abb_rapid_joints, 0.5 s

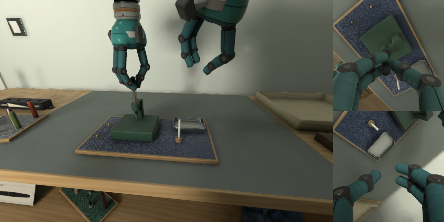R joints 90 40 -60 104 61 -90 28, 531 -15 1020, 49 11 -87, 52 76 39, 22, tips 0 -21 146, 12 19 147, -12 19 147. L joints 88 43 -59 71 -98 97 11, 571 154 960, 0 0 -100, 83 -56 0, 2, tips 0 10 145, 12 -9 146, -12 -10 146. Torso joints 472. Base. Head 8 25. Camera 199 13 1056, 90 13 -42, 14 -99 0
T_ROB_R: MoveAbsJ [89.9,39.5,-59.5,104.4,60.7,-89.8,27.9], vmax, fine, tool0;
T_ROB_R: g_MoveTo 22.3;
T_ROB_R: Set_thumb [0.0,-20.5,145.7];
T_ROB_R: Set_index [11.5,18.9,146.6];
T_ROB_R: Set_middle [-11.5,18.9,146.6];
T_ROB_L: MoveAbsJ [87.7,42.5,-59.4,71.4,-97.5,97.1,11.3], vmax, fine, tool0;
T_ROB_L: g_MoveTo 2.1;
T_ROB_L: Set_thumb [0.0,9.8,145.1];
T_ROB_L: Set_index [11.5,-8.9,146.1];
T_ROB_L: Set_middle [-11.5,-9.8,146.0];
Set_torso [471.9];
Set_base [0.0,0.0,0.0];
Set_head [8.0,24.9];

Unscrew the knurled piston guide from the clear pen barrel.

T_ROB_R: MoveAbsJ [89.8,39.5,-59.6,104.3,60.7,-89.7,27.9], vmax, fine, tool0;
T_ROB_R: g_MoveTo 22.5;
T_ROB_R: Set_thumb [0.0,-20.2,145.9];
T_ROB_R: Set_index [11.5,19.9,146.8];
T_ROB_R: Set_middle [-11.5,19.9,146.8];
T_ROB_L: MoveAbsJ [85.8,41.7,-55.7,71.3,-100.5,99.3,76.5], vmax, fine, tool0;
T_ROB_L: g_MoveTo 0.0;
T_ROB_L: Set_thumb [0.0,3.0,141.5];
T_ROB_L: Set_index [11.5,-3.6,144.1];
T_ROB_L: Set_middle [-11.5,-5.2,144.4];
